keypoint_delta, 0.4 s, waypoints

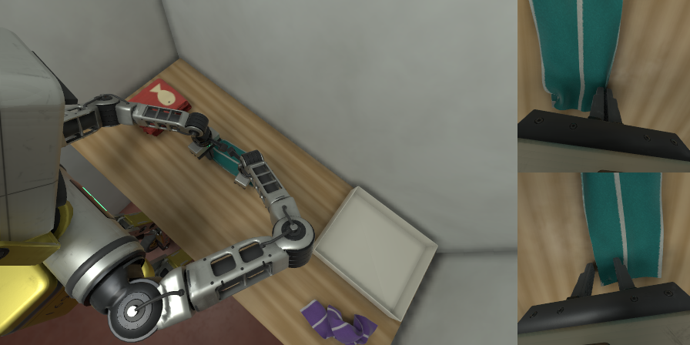R 13 852 288, -8 99 8, 50 -3 87, 35. L -129 858 381, 8 99 -7, -66 0 -75, 3. Base. Camera 1653, 7 94 35, 100 -8 0

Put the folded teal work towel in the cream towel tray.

R492499495510500507503499493 L501503501494500496500500503 B500500500
